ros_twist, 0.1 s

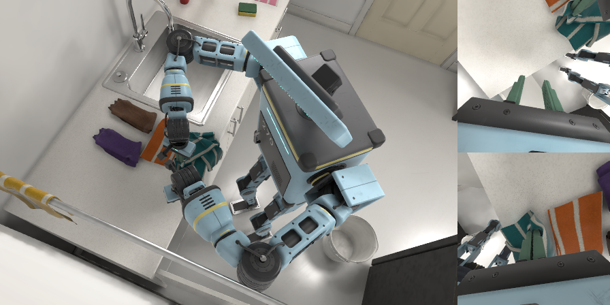R 387 -134 992, 4 5 -100, 69 -72 -1, 2. L 434 43 1076, 12 -12 -99, -99 -5 -11, 36. Base. Camera 469 400 2173, -21 -38 -90, -94 33 7

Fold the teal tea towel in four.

right_twist: {linear: {x: 0.018, y: -0.018, z: 0.009}, angular: {x: 0.01, y: -0.10, z: 0.61}}
right_gripper: {position: 0.000}
left_twist: {linear: {x: -0.005, y: -0.005, z: -0.004}, angular: {x: 0.03, y: 0.05, z: 0.23}}
left_gripper: {position: 0.036}
cmd_vel: {linear: {x: 0.000, y: 0.000}, angular: {z: 0.00}}
